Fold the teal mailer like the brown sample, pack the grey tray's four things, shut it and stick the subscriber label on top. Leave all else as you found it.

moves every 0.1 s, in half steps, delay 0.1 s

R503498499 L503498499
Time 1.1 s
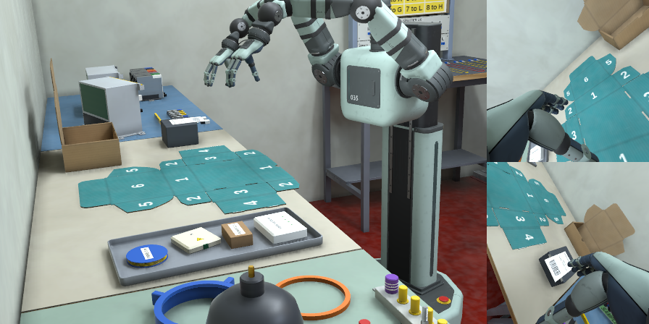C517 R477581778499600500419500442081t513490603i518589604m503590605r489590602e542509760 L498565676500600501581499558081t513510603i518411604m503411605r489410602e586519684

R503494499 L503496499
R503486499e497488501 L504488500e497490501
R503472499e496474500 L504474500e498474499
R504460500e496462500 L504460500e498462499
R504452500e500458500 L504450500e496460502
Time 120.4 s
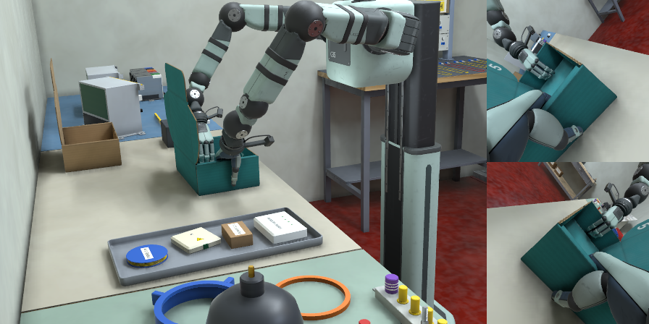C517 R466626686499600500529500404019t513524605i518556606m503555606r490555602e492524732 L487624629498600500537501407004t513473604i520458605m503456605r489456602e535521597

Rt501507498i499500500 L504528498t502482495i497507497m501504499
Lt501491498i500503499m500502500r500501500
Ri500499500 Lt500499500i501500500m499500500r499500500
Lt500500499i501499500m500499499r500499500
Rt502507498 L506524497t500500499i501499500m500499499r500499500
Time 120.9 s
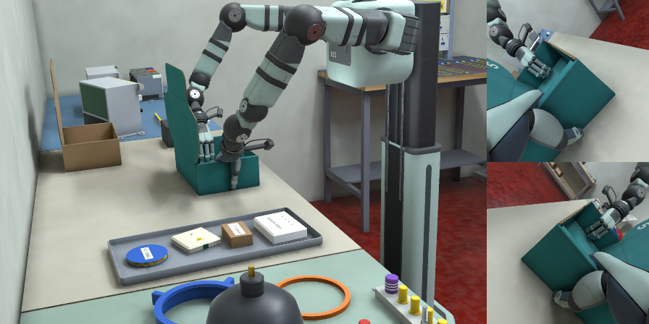C517 R467626686500600500529500404019t512524605i517556606m504555605r490555602e492524732 L487626629498600500537500407006t512476604i519457604m503457605r489456602e534523598

Ri500498500 Li501498500m500498500r500498500
Lt500500499i501497500m500498500r500498500
Rt502508498 Lt500503500i502492501m500494501r500494500
Ri500498500 Li502487501m500491501r500492500
Ri500497500 Lt500503501i500485501m500491501r500492500
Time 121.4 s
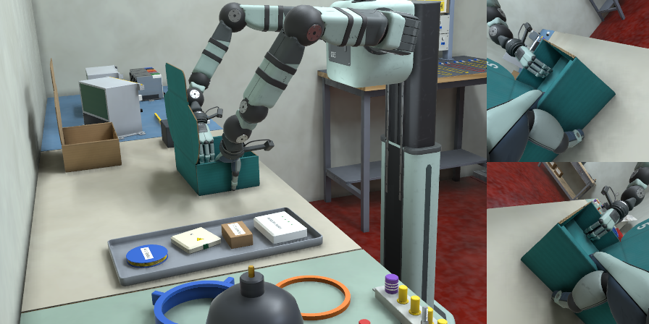C517 R467626686500600499529499404019t512524605i518556606m504555605r490555602e492524732 L487627629498600500538500407012t512478603i520455604m503453604r489452602e534523598

Lt500500501i498485501m500492501r500494500
Lt500498501i497488502m500493502
Ri500497499 Lt500496501i497491502
Lt500496500i497494502m500495501
hold
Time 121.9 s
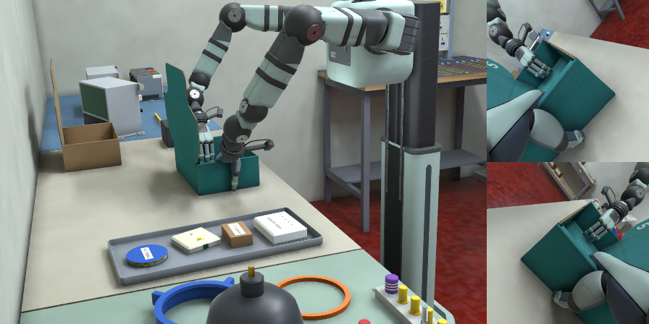C517 R467626686500600499529499404019t512524605i518556606m504555606r490555602e492524733 L487627629498600500537501407021t512478605i518443604m503446605r489445602e534523598

Ri500496499 Lt501496499i499494501m500498501r500502500
Lt501491498i501500500m500502500r500503500
Lt501485496i501505499m500505499
R504502500 L507510495t502481494i501508499m500506499
R504488500i500501500r500501500 L507490495
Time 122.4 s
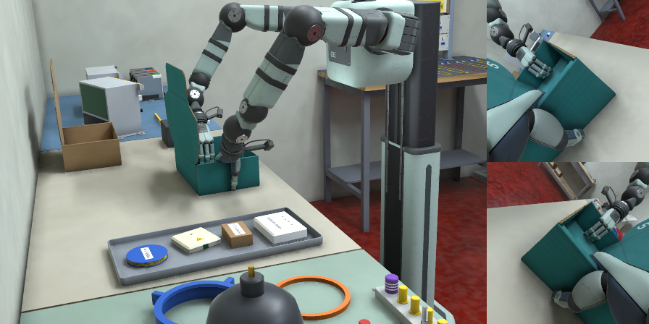C517 R467626686499600500529500404017t512524604i518552605m504555605r490555602e492524732 L487627629498600500538501407019t512476605i517442604m503446605r489447602e535523597

R504470500t502504498i500506501m499503500r500504500 L505468499t502486495i500505499m500502499e509476492
R504450500t502502498 L503448502t501496499i500498501m500497501r500497500
R507428500t501502498i500505500m500503500e509450517 L506428506t500507501i500494502m500493501r500494500
R507410500t500502499 L506408506t499510501i500493501m500493501r500494500
R503412499t499501499i500501500 L503410502t499510501i500495501
